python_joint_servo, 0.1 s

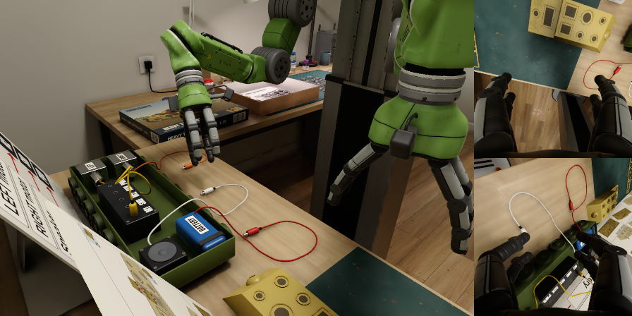R joints -10 -17 35 95 73 -120 -12, 438 3 107, 12 56 -82, 28 77 57, 72, tips 18 -44 146, 18 44 147, -18 44 147, -18 -45 147. L joints 33 -40 91 64 63 -152 138, 365 382 168, 0 0 -100, 31 -95 0, 126, tips 18 74 147, 18 -74 147, -18 -74 147, -18 74 147. Torso joints 768. Base. Camera 721 554 420, -49 -74 -46, -83 55 0
right.servo_j([-0.182, -0.298, 0.616, 1.664, 1.273, -2.091, -0.202])
right.gripper.move(0.072)
right.move_thumb(0.018, -0.044, 0.146)
right.move_index(0.018, 0.044, 0.147)
right.move_middle(-0.018, 0.044, 0.147)
right.move_ring(-0.018, -0.045, 0.147)
left.servo_j([0.574, -0.698, 1.585, 1.109, 1.103, -2.651, 2.416])
left.gripper.move(0.126)
left.move_thumb(0.018, 0.074, 0.147)
left.move_index(0.018, -0.074, 0.147)
left.move_middle(-0.018, -0.074, 0.147)
left.move_ring(-0.018, 0.074, 0.147)
torso.move(0.768)
base.move(0.000, 0.000, 0.000)

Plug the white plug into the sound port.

right.servo_j([-0.334, -0.229, 0.662, 1.578, 1.147, -2.321, -0.188])
